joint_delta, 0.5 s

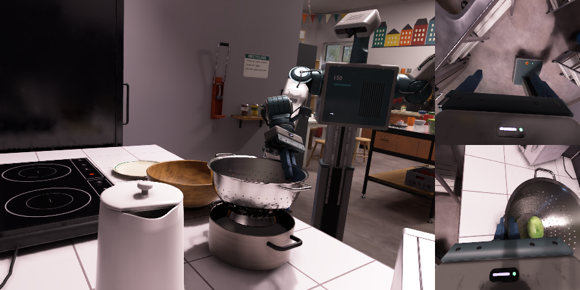R joints 44 9 82 23 -86 -49, 803 -263 183, 62 25 -74, 67 -66 34, 7. L joints -13 145 121 136 -53 22, 451 379 330, 0 0 -100, 0 -100 0, 110. Torso joints 825. Camera 1624 -300 413, -96 -19 -20, -20 98 7

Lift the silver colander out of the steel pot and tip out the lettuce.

R510500509496488501493 L501498501498499501500
